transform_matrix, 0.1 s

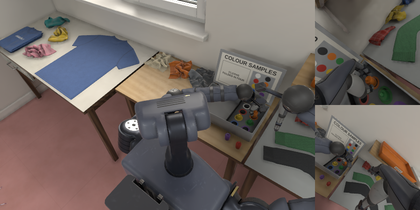R 443 -162 352, 0 0 -100, 100 0 0, 96, tips 15 -12 123, 21 106 124, 4 106 125, -13 107 122, -28 104 102. L 647 -30 79, -1 0 -100, -92 38 0, 18, tips 14 -27 124, 25 -61 126, 6 -60 125, -10 -43 56, -22 -42 51. Base. Camera -165 -187 1006, 45 49 -75, 64 -76 -11
right matrix: 0.000 1.000 0.000 0.443 1.000 0.000 0.000 -0.162 0.000 0.000 -1.000 0.352; gripper: 0.096; thumb: 0.015 -0.012 0.123; index: 0.021 0.106 0.124; middle: 0.004 0.106 0.125; ring: -0.013 0.107 0.122; little: -0.028 0.104 0.102
left matrix: -0.381 -0.925 -0.006 0.647 -0.925 0.381 -0.001 -0.030 0.003 0.005 -1.000 0.079; gripper: 0.018; thumb: 0.014 -0.027 0.124; index: 0.025 -0.061 0.126; middle: 0.006 -0.060 0.125; ring: -0.010 -0.043 0.056; little: -0.022 -0.042 0.051
base: 0.000 0.000 0.000

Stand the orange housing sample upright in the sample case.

right matrix: 0.001 1.000 0.000 0.443 1.000 -0.001 0.000 -0.161 0.000 0.000 -1.000 0.352
left matrix: -0.380 -0.925 -0.005 0.647 -0.925 0.380 -0.002 -0.030 0.003 0.004 -1.000 0.076; gripper: 0.003; thumb: 0.016 -0.040 0.121; index: 0.023 -0.051 0.123; middle: 0.006 -0.056 0.124; ring: -0.010 -0.042 0.056; little: -0.021 -0.041 0.051
base: 0.000 0.000 -0.001
